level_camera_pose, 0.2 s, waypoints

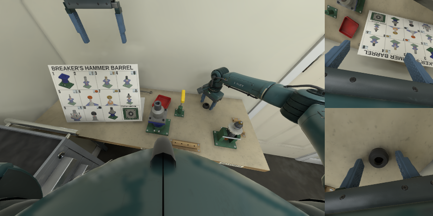R 275 510 460, 1 100 0, -50 0 86, 65. L -182 126 393, 0 100 0, -100 0 0, 110. Base. Head 0 50. Camera 533, 0 77 64, 100 0 0
R569627365501600500450500586065 L454531348500600500400500500110 B500500500 E500500

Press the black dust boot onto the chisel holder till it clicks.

R569630365501600500450500586065 E500499
